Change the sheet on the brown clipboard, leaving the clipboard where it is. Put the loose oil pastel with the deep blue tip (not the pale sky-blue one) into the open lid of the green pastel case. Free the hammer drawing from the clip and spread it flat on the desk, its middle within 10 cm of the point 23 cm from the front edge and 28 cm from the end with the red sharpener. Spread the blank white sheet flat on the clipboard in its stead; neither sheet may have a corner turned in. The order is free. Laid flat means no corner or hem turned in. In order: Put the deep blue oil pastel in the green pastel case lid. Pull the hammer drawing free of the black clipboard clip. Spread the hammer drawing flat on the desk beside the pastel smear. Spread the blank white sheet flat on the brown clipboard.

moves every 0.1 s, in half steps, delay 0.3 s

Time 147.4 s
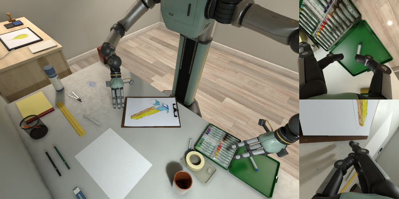C547 R458672401507577436524437427000t500525636i523509655m500533656r477509655e447620523 L610662323478597503597522506026t500523629i523402633m500480631r477397629e647568389

Rt500506495 L412498588499498518500
Rt500505496 L413500590499498518500
Rt500505496m500486499e501500498 L414500589497498517500e517506519
Rt500505495 L413500590497498517500
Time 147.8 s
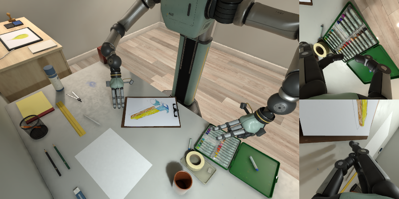C547 R458672401507577436524437427000t500526636i523509655m500533656r477509655e447620523 L593657340468595500594532508025t500522629i523402633m500480631r477397629e657566397

L412498588497498517500
Rm500486500 L415500590497498517500
L411498589497498517500
Rt500505495 L412500588497498517500
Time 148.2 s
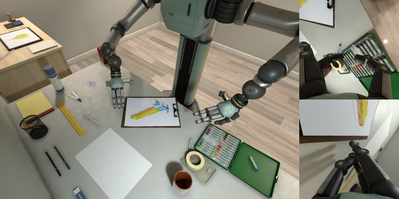C547 R458672401507577436524437427000t500526636i523509655m500533656r477509655e447620523 L573657359456590497590544509025t500522629i523402633m500480631r477397629e661567402

Rm500482498 L412498588497498517500
Rm500486499 L416496585497498517500
Rt500506495m500486498 L422500577498498515500
Rt500508493 L432510562497498512500
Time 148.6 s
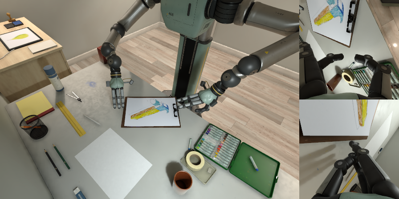C547 R458672401507577436524437427000t500525636i523509655m500533656r477509655e447620523 L553657378446584495584554509025t500522629i523402633m500480631r477397629e659567399

Rt500508494 L445520539498498508500
Rt500507494m500487499 L461534519500500504500e451516465
Rt500506495 L475536506
Rt500507494 L486524501499500502500
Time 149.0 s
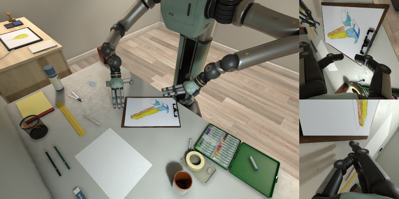C547 R458672401507577436524437427000t500524636i523509655m500532656r477509655e447620523 L536657394438578492577563510025t500522629i523402633m500480631r477397629e650571391

Rt500509492 L494514503
Rt500507495m500486498
Rt500507494 L499500502
Rt500505496
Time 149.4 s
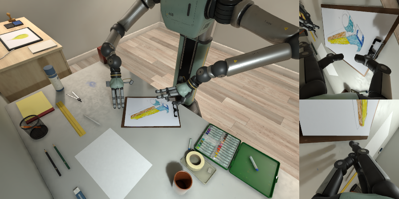C547 R458672401507577436524437427000t500525636i523509655m500533656r477509655e447621523 L530664396436577492576564510025t500522629i523402633m500480631r477397629e642574386

Rt500507494
Rt500505496m500486499
hold
Rt500505495 L500498504
Rm500486500
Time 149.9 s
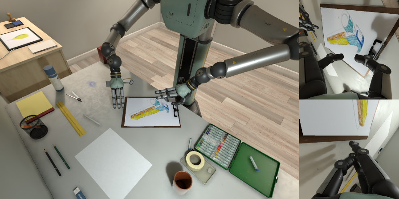C547 R458672401507577436524437427000t500526636i523509655m500533656r477509655e447621523 L529665396436577492576564510025t500522629i523402633m500480631r477397629e641574385

L498498503
hold
Rm500485499
Rm500483498 Li500496497
Rt500506495m500486498 Lt500497505i500505504m500504503r500509507
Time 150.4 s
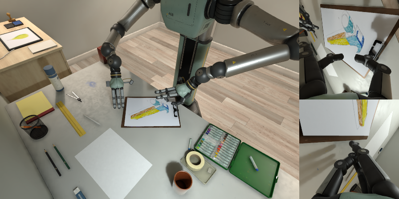C547 R458672401507577436524437427000t500525636i523509655m500533656r477509655e447621523 L529665396436577492576564510025t500522629i523402633m500480631r477397629e641574385

Rt500507494m500486498 Lt500477509i500530518m500505515r500538523
Lt500459509i500564525m500508522r500566527
Rm500487499 Lt500446499i500574520m500505520r500576520
Lt500454492i500558509m500509510r500564507
Rt500506495 Lt500467487m500509503r500539500
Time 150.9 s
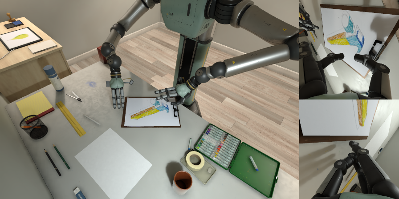C547 R458672401507577436524437427000t500524636i523509655m500532656r477509655e447621523 L529665396436577492576564510023t500521631i523403634m500481633r477401632e641574385

Li500514499m500516499
Lt500484488i500513498m500519499r500508499
Lt500487489m500520499
R499500502 L499504502
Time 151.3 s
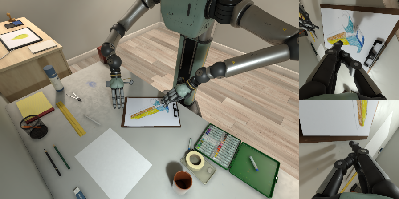C547 R458672401507577436524437427000t500525636i523509655m500533656r477509655e447621523 L529665396436577492576564510000t500480643i523478657m500470657r477483657e641574385

R499502502 L498510499t500486487
R497506501 L497522498t500484486m500519499
R496510500t500506496m500486498 L496534495t500484486m500517499
R496512500 L496538495t500484485m500510499
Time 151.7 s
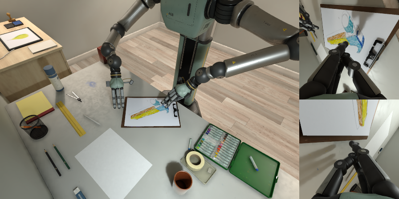C547 R458672401507577436524437427000t500525636i523509655m500533656r477509655e447621523 L529666396436577492576564510000t500481644i523490656m500469658r477490656e641574385

R496512500 L495536497t500483483m500516499
R497508501 L497526498t500484484m500516499
R497504501t500505495m500486499 L500518500t500482482m500510500
L502510501t500483483m500513499
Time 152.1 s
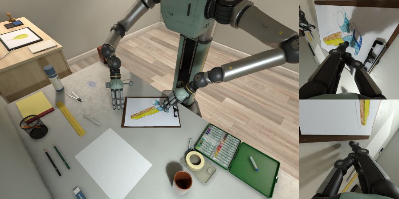C547 R457674401507577436524437427000t500525636i523509655m500532656r477509655e448621522 L528672395436577492576564510000t500482643i523491656m500469658r477490656e637577383

Rm500486500 L501506503t500484484m500508500
Rt500505495 Lt500485486m500515499
Lt500483487m500511499
Rm500485499 Lt500482487m500511499
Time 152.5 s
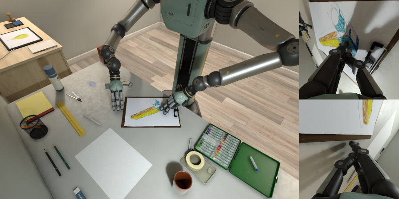C547 R457676400507577436524437427000t500525636i523509655m500533656r477509655e448621522 L527677394436576492576564510000t500483642i523491656m500470658r477490656e635579383

Rm500483497 Lt500481487m500512499
Rt500506495m500486498 Lt500480487m500514499r500502500
R501502503 Lt500480487
R501508503500502500500 Lt500481487r500502499
R501510503m500487499 Lt500478485m500519498
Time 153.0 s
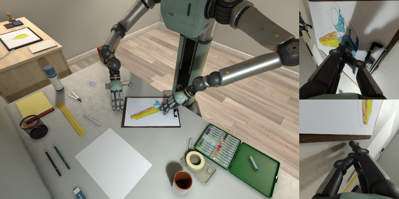C547 R457676400507577436524437427000t500524636i523509655m500532656r477509655e448621522 L528677394436576491576565510000t500484643i523490656m500471658r477490656e635579383

R500510500t500506494 Lt500478484i500501500m500515499
R500510500m500487500 Lt500479485m500520498
R501510503 Lt500480486m500516499
R501498503 L499498502500500500500m500522498
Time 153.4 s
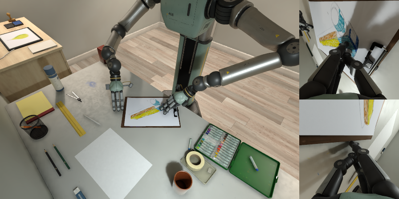C547 R457677400507577436524437426000t500524636i523509655m500532656r477509655e449622522 L527677394436576491576565510000t500482644i523491656m500469658r477490656e635579383

Rm500483498 Lt500481487m500517499
Rt500507494i500497499m500486498 Lm500522498r500502500
Rm500484498 Lt500482488i500499500m500517499
Rt500509493m500484497 Lm500522498r500501500
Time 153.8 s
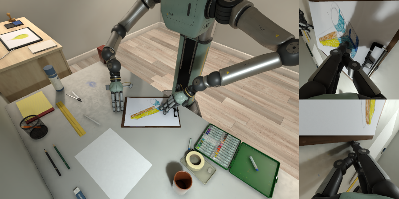C547 R457678401507577436524436426000t500524636i523511656m500533657r477509655e449622522 L527677394436576491576565510000t500481644i523491656m500467658r477490655e635579383

Rt500508494i500498500m500487499 Lm500517499
Rt500509494 L501502503t500484489m500523498
Rt500506495m500487499 L501504503m500517499
Rt500507495m500486498 L501506503m500523498
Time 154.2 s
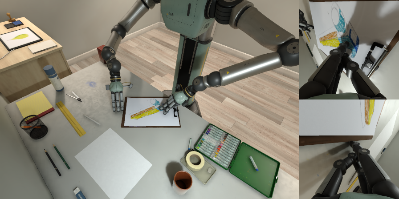C547 R457678400507577436524437426000t500524636i523510655m500531656r477509655e449622522 L527677394436576492576565510000t500480643i523491655m500467658r477491655e635579383

Ri500500499 L497508501t500482488m500517499
Rt500505496i500501500 L495508501t500484489i500501500m500523498
Ri500499499 L487508502m500517499
Rt500505495m500486499 L483508502t500483488m500523498
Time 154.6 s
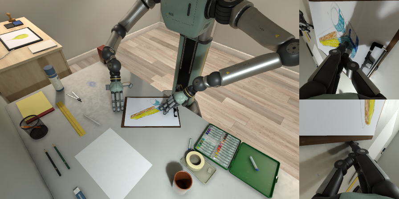C547 R457678400507577436524437426000t500525636i523509656m500533656r477509655e449622522 L527677394436576491575565510000t500480644i523490656m500466658r477490655e635579383

L478508501t500484489m500517499
Ri500497499 L476506502m500523498
Rt500505495m500486500 L473506503t500482488m500517499
Rt500507495i500496499m500484500 L475506504t500483489i500499500m500523498
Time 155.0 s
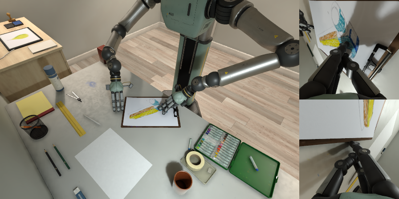C547 R457678400507577436524437426000t500525636i523509655m500533656r477509655e449622522 L525677394435576491575565510000t500480644i523491656m500466658r477491655e634580382

Rt500508495m500483500 L477506503m500517499
Rt500510494m500482499 L480508502i500498500m500524498
R501500503t500511493m500480498 L487506502m500517499
Rt500513492i500496500m500479498 L494504503t500483488m500523498
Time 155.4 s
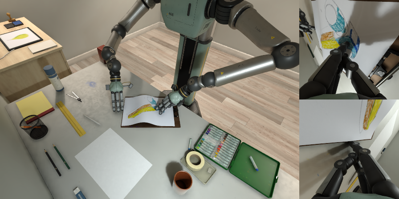C547 R457678400507577436524437426000t500524637i523509655m500533657r477509655e449622522 L521677394435576491575565510000t500480643i523492655m500466658r477491655e629581380

Lt500484489m500517499
Rt500512492i500497500m500478499 Lm500523498r500504499
Ri500499500 Lt500482488i500502500m500517499
Rt500511492i500496499 Lt500483489m500523498r500505499
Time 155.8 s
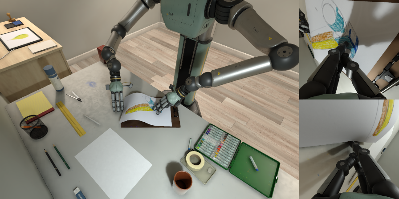C547 R457678400507577436524437426000t500526638i523509655m500535657r477509655e449622522 L518677394435576491575565510000t500480644i523489655m500466658r477489656e627582379

Rt500512491i500495499 Lm500517499
Ri500495498m500475499 Li500503499m500523498r500506499
Rt500511492m500475499 Lm500517499
Ri500495498m500473499 Lt500484489i500503499m500523498
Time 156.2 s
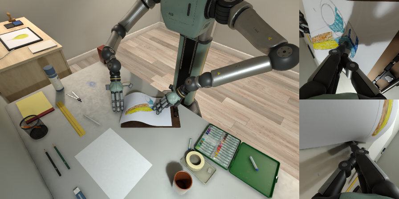C547 R457678400507577436524437426000t500527639i523508656m500538657r477509655e449622522 L518677394435576491575565510000t500480643i523489656m500466658r477489656e626582379

Ri500501500 Lt500483488m500517499r500506499
Lt500484489m500523498
R501498503t500510492 Lm500517499
R499490502 Lt500482488m500523498r500506498
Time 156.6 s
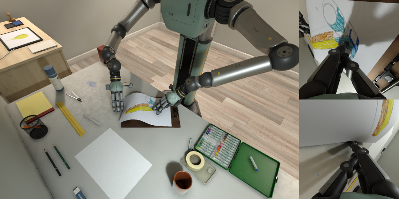C547 R457678400507577436524436426000t500528639i523508655m500540657r477509655e449622522 L518677394435576491575565510000t500480643i523490655m500466658r477490656e626582379

R496478500 Li500503499m500517499
R490462501t500511492 Lm500523498
R494456499498502499500 L503504502t500484489m500517499
R506458494499506497500 L503500502i500504499m500523498
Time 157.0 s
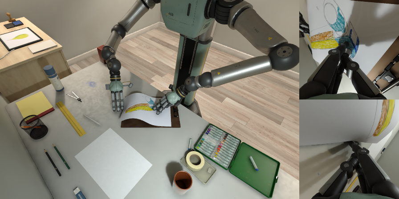C547 R457677401507577436524437426000t500527639i523509655m500540657r477509655e449622522 L518677394435576491575565510000t500480644i523490655m500467658r477490656e626582379

R526468487499510497500t500510493 L503494502t500483488m500517499r500506498
R550482478500516496500 L503484502t500483489i500503500m500523498
R566494474501522494500 L503474499i500501500m500517499
R573498471500524493500 L505468491i500498501m500523498r500498501
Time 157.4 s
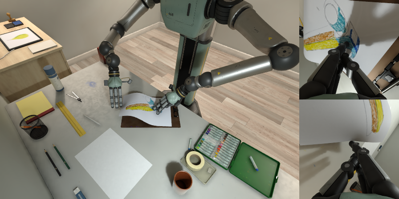C547 R457668399506576436521436426000t500527639i523509655m500540658r477509655e447620521 L518677394436576491575565510000t500480644i523492655m500467658r477491655e627582379

R575502470500524493500 L511468481500502500500t500483488m500517499r500496501
R573504471500524493500 L518466469t500484489i500497501m500523498r500496501
R566508474499520495500 L523464460501504498500t500483489i500499500m500517499
R550520483500516496500 L526464455503504499500t500482488m500523498
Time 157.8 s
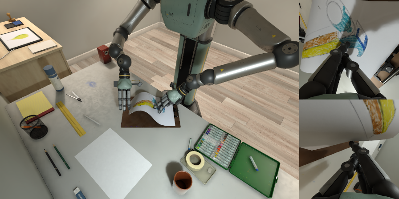C547 R471667393499576436506436424000t500527639i523509655m500540658r477509655e453624515 L519672392436576492576565510000t500480644i523493655m500467658r477494655e629579380

R529528489499510497500 L526462451503504499500t500483488m500517499
R514534496498504499500e504502498 L527464449501504498500m500523498
R502534501e496498502 L527464449500504500500t500483488m500517499
R498526503 L526462451502504501500t500483489m500523498
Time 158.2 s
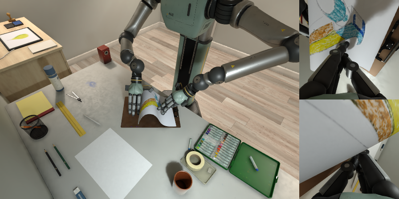C547 R482670388494577436493436423000t500527639i523509655m500540658r477509655e462628508 L523665384436576494576565509000t500480643i523491655m500467658r477491655e637574383

R498516503 L529462450503504499500m500517499
R501510503 L530462448501504498500m500522498
L529464450501504498500t500481487m500517499
R501502503 L526464451502504501500t500483488m500522498
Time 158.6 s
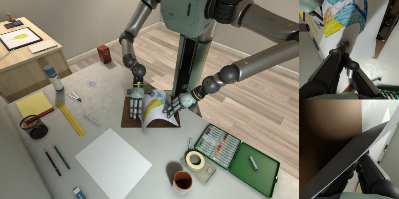C547 R484677387493577436492436424000t500527639i523509655m500540658r477509655e463629508 L530657372436576497576564507000t500481644i523491655m500468658r477491655e644571387

Ri500499500 L526462451502504501500t500482487m500517499
L527462449501504498500t500483489m500523498
L526464451501504498500m500516499
L526462451501504498500t500484488m500521499
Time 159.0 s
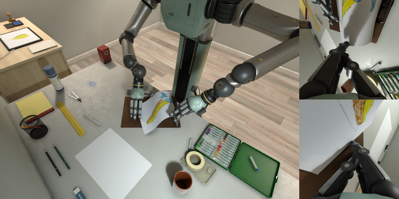C547 R484678387493576436492435424000t500527639i523510656m500540658r477509656e463629509 L537649360436576500576564505000t500480644i523491655m500467658r477491655e648568389

Ri500497499 L525464452503504499500t500484487m500515499
L523466456502504501500t500484486m500520499
Ri500496499 L520472465t500485486
L516482477500502500500t500486486
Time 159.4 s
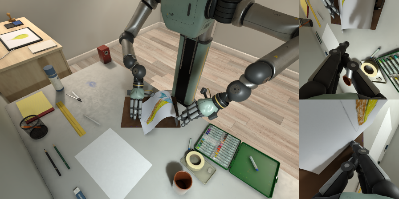C547 R484678387493576436492435424000t500527639i523511656m500540658r477509656e463629509 L542642350436577503577564504000t500480644i523491655m500467658r477491655e649567390

L507488488t500485485m500519499
Lt500485485m500518499
Ri500495499 Lt500486486m500517499
Lt500486485m500516499
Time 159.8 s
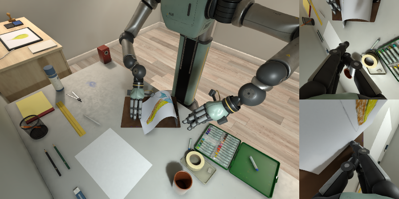C547 R484678387493576436492435424000t500527639i523511656m500540658r477509656e463629509 L547636342436577505577564503000t500480642i523491655m500468658r477491655e648566389

Lt500484483
R501502503i500495498 Lt500486485m500514499
R501504503i500494498 Lt500484483
Rr500499499 Lt500486485m500513499
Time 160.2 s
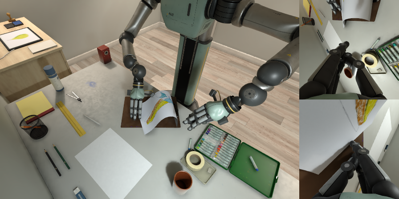C547 R484678387493576436492435424000t500527639i523511656m500540658r477509656e463629509 L547636342436577505577564503000t500482642i523491655m500470658r477491655e647566389

R500506504 Lm500508500
R494506506 Lt500486486
R486506513502498501500i500493499r500497499 Lt500484485
R475506520502494501500r500500501 Lt500485487
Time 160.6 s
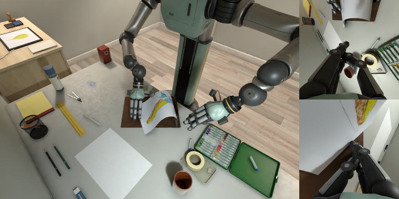C547 R484678387493576435492435424000t500527639i523510655m500540658r477509655e463629509 L547636342436577505577564503000t500484641i523491655m500472658r477491655e647566389

R462506526502492501500i500492498 L499498502t500482484
R457506530502490501500i500493498r500498500 Lt500484487
R453508533502488501500r500498499 Lt500483487
R455508534502486501500i500491498r500497499 Lt500483486
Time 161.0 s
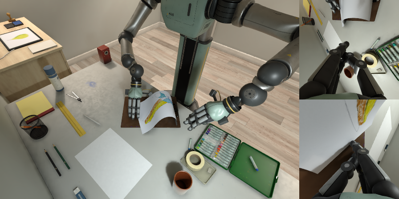C547 R480678389495576435494435424000t500527639i523512656m500540658r477511656e461629511 L547636342436577505577564503000t500485641i523491655m500472658r477491655e647566389

R454506536503486499500 Lt500484486m500507500
R454506536503486499500i500489497r500497499 Lt500486488m500507500
R454508536502486501500i500490497 Lt500486488m500506500
R454508536503484502500r500499500 Lm500512499
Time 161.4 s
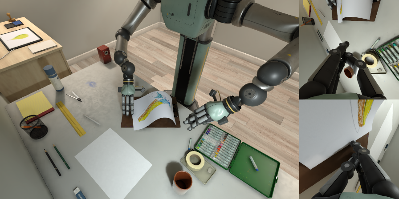C547 R471678395501576435501435424000t500527639i523512656m500540658r477511656e456627517 L547636342436577505577564503000t500484641i523491655m500471658r477491655e647566389

R454508536503484502500i500488497r500501500 Lt500485488m500512498
R456510537502484501500 Lt500486489
R452510539502482501500i500487496r500501500 Lt500487489
R447508543502480501500i500485496 Lt500488489m500511499
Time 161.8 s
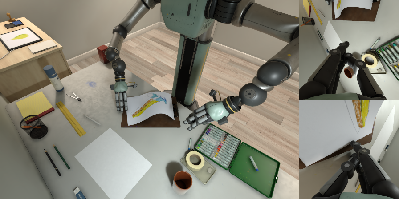C547 R462678402508576435509435425000t500527639i523512656m500540658r477508655e450624524 L547636342436577505577564503000t500482640i523491655m500471658r477491655e647566389

R446506545502478501500i500486496r500499500 Lt500486487m500513499
R441508549503476502500 Lt500490490
R436508551503474502500r500499500 Lt500489490m500513499
R433508551502474501500 Lt500488489m500513500
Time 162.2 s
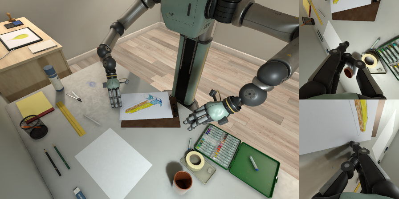C547 R452679409516576437519435427000t500527639i523510655m500540658r477510655e446620529 L547636342436577505577564503000t500480639i523491655m500470657r477491655e647566389

R433508551502474501500 Lt500490490
R435508552503474502500i500487496 Lt500488489m500513499
R441508549503476502500 Lt500490491m500515499
R452508539502480501500 Lt500488490m500514498
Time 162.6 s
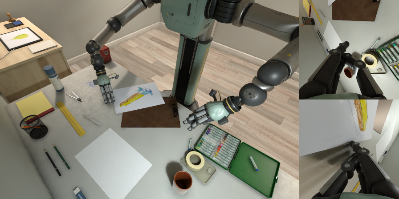C547 R441679417526576440530435431000t500527639i523510656m500540658r477510655e440614532 L547636342436577505577564503000t500480638i523491655m500470658r477491655e647566389

R467508529502486501500 Lt500486489m500514498
R482508519 Lt500484487m500508498
R493508512502498504500r500498500 Lt500487490m500513497
Lt500486490m500513497
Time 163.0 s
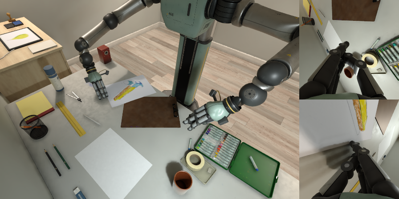C547 R427679427537575446542434438000t500527639i523510656m500540658r477510655e437607528 L547636342436577505577564503000t500483640i523491655m500469658r477491655e647566389

Ri500486496
Rr500499500 Lt500491493m500513498
R500506507r500501500 Lt500490492m500513499
R500504507 Lt500491491m500517498
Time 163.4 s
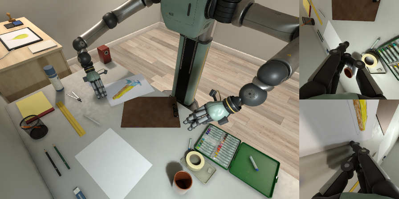C547 R426679428537576447544435438000t500527639i523510656m500540658r477510656e436605527 L547636342436577505577564503000t500477638i523491655m500469656r477491655e647566389

R501498505i500486496 Lm500512499
R501488505r500499500 Lt500492492m500516498
R507478511 Lm500513500
R519470518i500494498 Lt500491491
R536468530500502500500i500507502r500499500 Lt500492492m500516499
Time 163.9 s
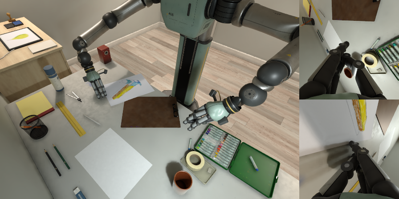C547 R426678428537576447544435438000t500527639i523507655m500540658r477510656e436605528 L547636342436577505577564503000t500477637i523491655m500469656r477491655e647566389

R552470542500508500500i500511503r500501500 Lm500514499
R565478552500516500500i500511503r500502500 Lt500490491
R576486560500526500500i500507502r500503500 Lt500490492
R579494562500532500500t500509493m500474498r500502500 Lm500513498
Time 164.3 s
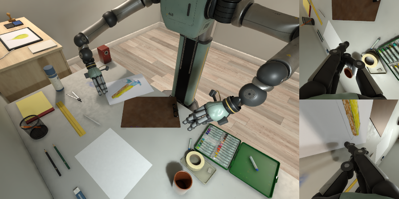C547 R430673431536577447544436437000t500527639i523498652m500540658r477509656e435605535 L547636342436577505577564503000t500478637i523491655m500468657r477491655e648566389

R577500559498532499500t500508494m500474497 Lt500491493
R569510552499528497500m500475497 Lt500490491m500514498
R552520537499518497500m500477497r500504501 Lt500492493m500512499
R538530527500510500500m500477497 Lt500490491m500516498
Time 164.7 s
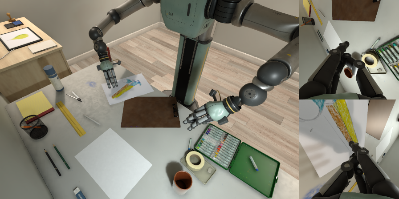C547 R445670443526578442532437430000t500527639i523509655m500539658r477506655e438609558 L547636342436577505577564503000t500478638i523491655m500469657r477491655e648566389

R524534519t500507494m500478498r500505501 Lt500492493m500512500
R512528512t500506493m500476498 Lm500513500
R507524508m500478499r500504500 Lt500492492m500516499
R502516504t500506492m500477498r500503500 Lt500490491m500514499
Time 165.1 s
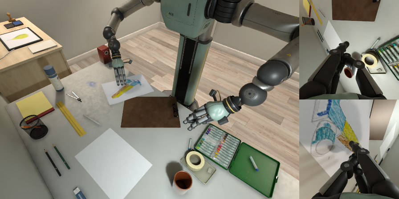C547 R457674452517577439521437425000t500528639i523509656m500536657r477506655e443611570 L547636342436577505577564503000t500477637i523491655m500469656r477491655e647566389

R502512504t500509491m500479499 Lt500490491m500513499
R502512504t500512490m500477498 Lm500513498
Rt500510493m500479499r500502500 Lt500492493
Rt500512491m500477499r500502500 Lm500514498
